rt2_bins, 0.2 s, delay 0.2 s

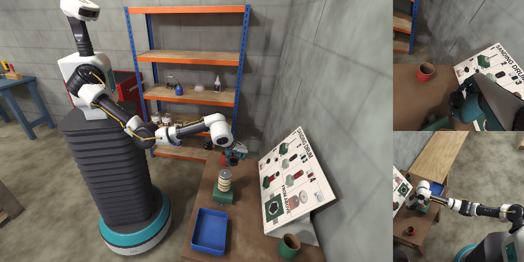R 623 -383 147, -1 0 -100, 92 38 -1, 23, tips 15 21 124, 15 73 125, 6 45 63, -11 43 56, -22 42 51. Base. Camera 355 -982 717, 13 83 -54, 99 -16 -1

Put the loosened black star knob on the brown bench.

0 135 136 110 129 129 101 234 128 128 128 128 128 128 128 128 128 128 128 128 128 128 128 128 128 128
